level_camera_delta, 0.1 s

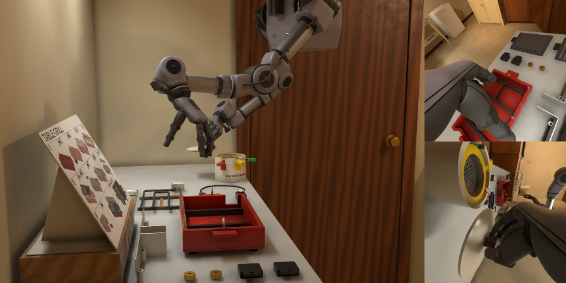R -44 318 2035, -76 58 -30, 37 0 -93, 20, tips 16 28 124, 22 62 125, 5 64 125, -12 43 56, -28 40 51. L -76 215 1277, -23 97 -8, -89 -17 43, 96, tips 15 12 123, 26 -105 124, 5 -106 125, -16 -106 122, -40 -102 103. Base. Camera 1334, 0 15 99, 100 1 0

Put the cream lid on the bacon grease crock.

R562486481499486500485t503536484i499483493m500482492r500499500l500499500 L500500500500500500500 B500500500
